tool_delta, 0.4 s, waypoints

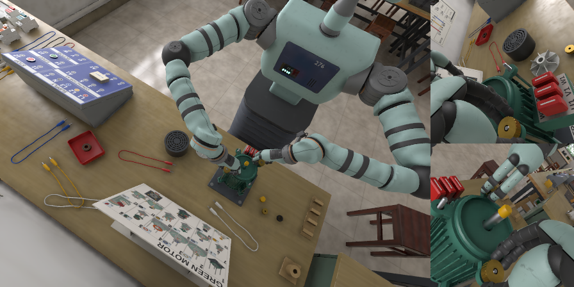R 146 685 241, -1 100 0, 95 1 -32, 23, tips 12 21 104, 20 57 105, 5 57 104. L 281 687 276, 3 100 0, 100 -3 -7, 25, tips 14 -20 105, 21 -58 105, 5 -58 105. Base. Camera 1659, 13 89 44, 99 -15 0

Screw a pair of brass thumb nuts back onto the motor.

R500502500499500398501t500499500i500499500m500500501 L498499498502501396500t500500500i500500500m500500500 B500500500
